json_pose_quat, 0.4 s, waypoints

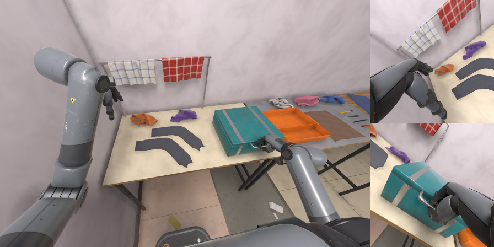R 436 -490 116, 27 -1 -96, 96 0 27, 0, tips 18 42 120, 24 55 122, 6 54 122, -14 57 120. L 572 197 377, 0 0 -100, -100 0 0, 96, tips 17 13 122, 29 -106 123, 6 -107 125, -18 -107 121. Base. Head -10 45. Camera 129 -14 683, 70 -12 -71, -17 -98 0
{"right": {"position": [0.436, -0.490, 0.116], "rotation": [0.099, 0.702, 0.699, 0.096], "gripper": 0.000, "thumb": [0.018, 0.042, 0.120], "index": [0.024, 0.055, 0.122], "middle": [0.006, 0.054, 0.122], "ring": [-0.014, 0.057, 0.120]}, "left": {"position": [0.572, 0.197, 0.377], "rotation": [0.000, -0.707, 0.707, 0.000], "gripper": 0.096, "thumb": [0.017, 0.013, 0.122], "index": [0.029, -0.106, 0.123], "middle": [0.006, -0.107, 0.125], "ring": [-0.018, -0.107, 0.121]}, "base": [0.000, 0.000, 0.000], "head": [-0.174, 0.786]}

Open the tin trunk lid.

{"right": {"position": [0.438, -0.490, 0.122], "rotation": [0.094, 0.702, 0.699, 0.094], "thumb": [0.019, 0.052, 0.116], "index": [0.023, 0.048, 0.120], "middle": [0.006, 0.055, 0.122], "ring": [-0.014, 0.055, 0.119]}, "left": {"position": [0.573, 0.197, 0.377]}, "base": [0.000, 0.000, -0.001]}
